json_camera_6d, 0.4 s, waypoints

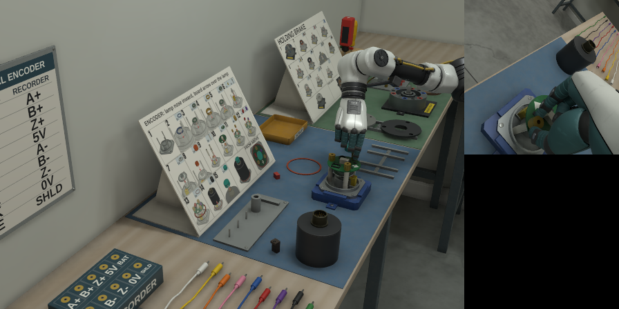R 313 -3 1496, 0 88 47, -16 46 -87, 3, tips 15 35 124, 16 61 125, 7 44 71, -10 40 62, -21 39 57. Base. Camera 797, 0 -89 -46
{"arm": {"position": [0.313, -0.003, 1.496], "rotation": [0.988, 0.074, -0.139, -0.157, 0.461, -0.873], "gripper": 0.003, "thumb": [0.015, 0.035, 0.124], "index": [0.016, 0.061, 0.125], "middle": [0.007, 0.044, 0.071], "ring": [-0.010, 0.040, 0.062], "little": [-0.021, 0.039, 0.057]}, "base": [0.000, 0.000, 0.000]}

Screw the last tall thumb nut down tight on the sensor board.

{"arm": {"position": [0.314, -0.004, 1.496], "rotation": [0.570, 0.384, -0.726, -0.822, 0.267, -0.504], "gripper": 0.000, "thumb": [0.017, 0.049, 0.118], "index": [0.018, 0.045, 0.120], "middle": [0.007, 0.044, 0.067], "ring": [-0.010, 0.040, 0.058], "little": [-0.021, 0.040, 0.053]}, "base": [0.001, 0.000, 0.000]}
